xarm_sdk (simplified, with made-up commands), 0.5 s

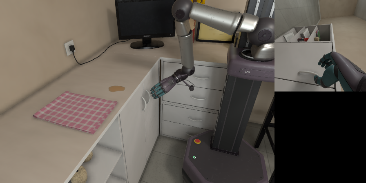R 90 -456 727, 2 -74 -67, 98 -10 14, 37, tips 15 21 124, 21 73 125, 4 73 125, -12 74 122, -27 76 110. Camera 994 -178 1347, -77 -34 -53, -38 93 -5
arm.set_servo_cartesian([90.2, -455.8, 727.2, 168.3, 47.0, 75.4])
arm.set_gripper_position(328)
arm.move_thumb(15.3, 20.8, 123.9)
arm.move_index(21.0, 72.7, 125.1)
arm.move_middle(4.0, 73.0, 125.0)
arm.move_ring(-12.4, 74.1, 121.8)
arm.move_little(-27.2, 76.2, 109.5)

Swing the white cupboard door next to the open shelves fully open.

arm.set_servo_cartesian([102.5, -510.2, 659.8, 180.3, 59.8, 85.2])
arm.set_gripper_position(284)
arm.move_thumb(15.3, 24.8, 123.9)
arm.move_index(21.0, 68.8, 125.1)
arm.move_middle(4.0, 69.1, 125.0)
arm.move_ring(-12.4, 69.1, 121.8)
arm.move_little(-27.2, 73.2, 109.5)
